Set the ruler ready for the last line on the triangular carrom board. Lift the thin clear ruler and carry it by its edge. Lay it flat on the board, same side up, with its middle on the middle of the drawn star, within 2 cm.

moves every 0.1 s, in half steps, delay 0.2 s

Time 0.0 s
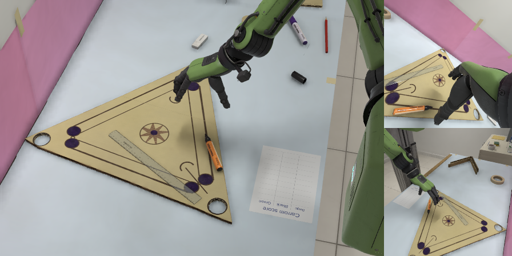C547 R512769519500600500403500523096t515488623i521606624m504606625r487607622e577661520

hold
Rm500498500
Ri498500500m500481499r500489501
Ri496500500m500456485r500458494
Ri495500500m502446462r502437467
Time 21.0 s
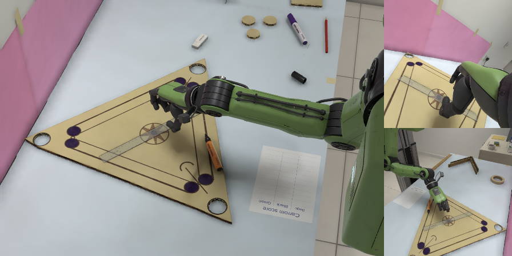C547 R487786520471595507441476577025t517519606i516575607m506543575r490540566e589749481

hold
hold
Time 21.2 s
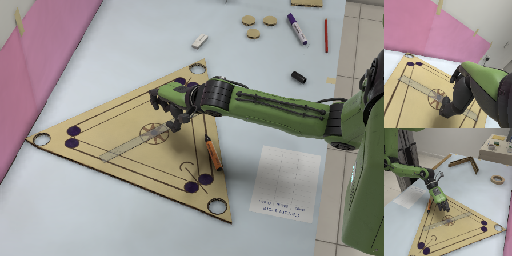C547 R487786520471595507441476577025t517519606i516575607m506543575r490540566e589749481

hold
hold
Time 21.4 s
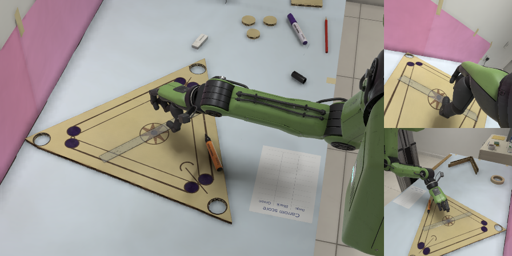C547 R487786520471595507441476577025t517519606i516575607m506543575r490540566e589749481

hold
hold
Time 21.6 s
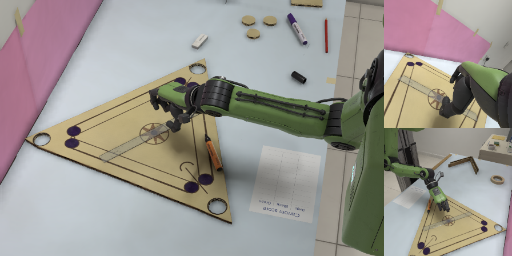C547 R487786520471595507441476577025t517519606i516575607m506543575r490540566e589749481

done
